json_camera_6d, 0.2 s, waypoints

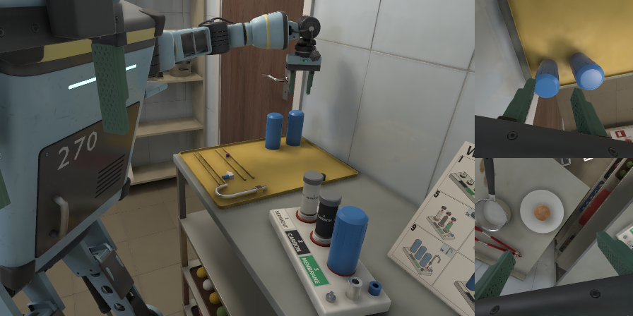R -124 -9 243, -4 89 44, 30 -42 86, 110. L 220 -238 1195, -4 89 44, -100 -3 -2, 48. Base. Camera 536, 4 -90 -44
{"right": {"position": [-0.124, -0.009, 0.243], "rotation": [-0.954, -0.163, 0.251, 0.297, -0.415, 0.860], "gripper": 0.110}, "left": {"position": [0.220, -0.238, 1.195], "rotation": [0.004, 0.445, -0.895, -0.999, -0.030, -0.020], "gripper": 0.048}, "base": [0.000, 0.000, 0.000]}

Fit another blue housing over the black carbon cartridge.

{"right": {"position": [-0.124, -0.009, 0.243], "rotation": [-0.954, -0.163, 0.250, 0.297, -0.415, 0.860], "gripper": 0.110}, "left": {"position": [0.221, -0.236, 1.205], "rotation": [0.151, 0.445, -0.883, -0.988, 0.035, -0.151], "gripper": 0.048}, "base": [0.000, 0.000, 0.000]}
